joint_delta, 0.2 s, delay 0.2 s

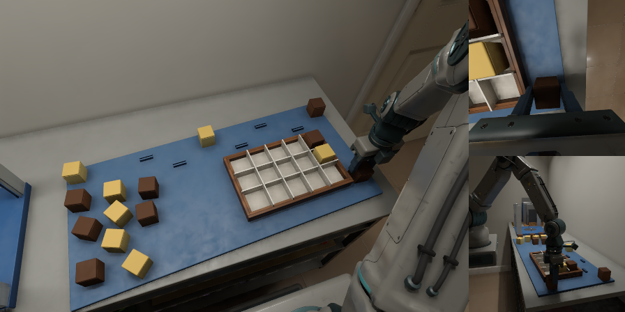R joints 44 40 -1 108 2 33 -43, 411 -344 55, 0 0 -100, -6 -100 0, 47. Torso joints 536. Base. Camera 130 134 696, 54 -18 -82, -31 -95 1

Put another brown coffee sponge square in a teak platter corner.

R500500500500500500500494 B500500500
